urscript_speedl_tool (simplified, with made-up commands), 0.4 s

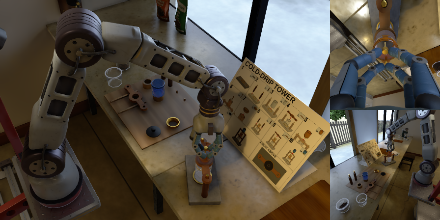R 129 892 697, 0 98 -20, 100 0 2, 11, tips 19 -13 146, 18 14 146, -18 7 146, -18 -9 146. Base. Camera 1089, 0 71 70, 100 0 0

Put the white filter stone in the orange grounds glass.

speedl(in_tool([-0.002, -0.001, -0.015, 0.00, 0.00, 0.00]), a=5)
rq_move(207)
set_thumb([0.000, -0.014, 0.000])
set_index([0.000, 0.016, -0.001])
set_middle([0.000, 0.010, 0.000])
set_ring([0.000, -0.011, -0.001])
set_base([0.000, 0.000, 0.000])
